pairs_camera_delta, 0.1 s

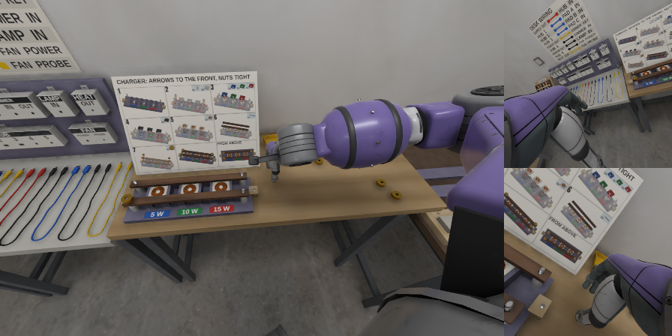R 62 10 568, 0 66 75, -7 -75 66, 37, tips 15 20 124, 24 73 125, 6 73 125, -10 41 66. L -389 183 6, 0 66 75, 53 64 -56, 96, tips 15 12 123, 21 -106 124, 4 -106 125, -13 -107 122. Base. Head -32 49. Camera 502, 0 -66 -75

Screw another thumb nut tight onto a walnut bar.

R: position x=+51 y=+1 z=+4 rotation rx=+0.0 ry=-1.2 rz=-1.3 grip=+1 thumb thumb_x=+0 thumb_y=+0 thumb_z=+0 index index_x=+0 index_y=+0 index_z=+0 middle middle_x=+0 middle_y=+0 middle_z=-1 ring ring_x=+0 ring_y=+0 ring_z=-1 | L: position x=+0 y=+0 z=+0 rotation rx=+0.0 ry=-0.1 rz=+0.0 | base forward=+0 left=+0 turn_left=+0.0 | head pan=+0.1 tilt=-0.1
